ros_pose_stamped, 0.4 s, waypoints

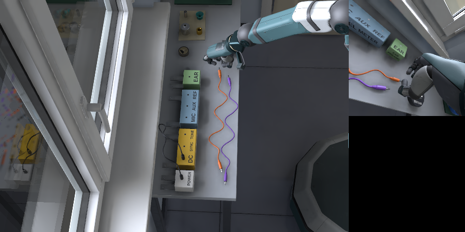R 621 -117 42, -8 -8 -99, 99 -10 -7, 9, tips 18 30 107, 18 64 108, 7 44 74. Camera 399 1032 1766, 17 -46 -87, -97 -22 -7
pose: {position: {x: 0.6207, y: -0.1168, z: 0.0420}, orientation: {x: 0.739, y: 0.672, z: -0.054, w: 0.004}}
gripper: {position: 0.0090}
thumb: {thumb_x: 0.0179, thumb_y: 0.0298, thumb_z: 0.1066}
index: {index_x: 0.0176, index_y: 0.0641, index_z: 0.1079}
middle: {middle_x: 0.0067, middle_y: 0.0437, middle_z: 0.0737}

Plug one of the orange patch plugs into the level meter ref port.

pose: {position: {x: 0.6194, y: -0.1086, z: -0.0058}, orientation: {x: 0.735, y: 0.676, z: -0.055, w: 0.004}}
gripper: {position: 0.0093}
thumb: {thumb_x: 0.0180, thumb_y: 0.0294, thumb_z: 0.1068}
index: {index_x: 0.0179, index_y: 0.0642, index_z: 0.1078}
middle: {middle_x: 0.0067, middle_y: 0.0437, middle_z: 0.0739}
